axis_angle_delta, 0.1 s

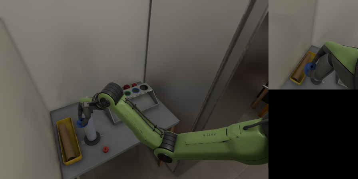R 679 -153 307, 23 36 -91, 85 -52 0, 12, tips 15 27 124, 15 65 125, 7 45 63, -10 42 56. Base. Camera 332 137 813, 28 -71 -64, -92 -38 2

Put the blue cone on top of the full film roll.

position: 1.8 -2.5 3.6; rotation: 0.00 0.01 -1.00 3.5; gripper: 0.0; thumb: 0.1 1.2 -0.3; index: 0.2 -1.1 -0.4; middle: 0.0 0.0 0.0; ring: 0.0 -0.1 0.0
base: 0.0 0.0 0.0
